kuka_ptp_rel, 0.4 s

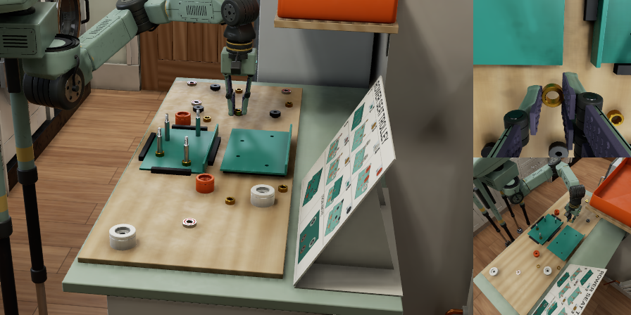R joints -66 105 75 109 71 99 51, 667 69 81, 1 0 -100, -99 12 -1, 18. Torso joints 618. Base. Camera 617 -1783 796, 2 91 -42, 100 -2 2

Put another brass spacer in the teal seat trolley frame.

PTP_REL {A1 -5.91, A2 3.54, A3 -8.26, A4 9.86, A5 -8.57, A6 1.09, A7 -6.88}
GRIP(9.8)
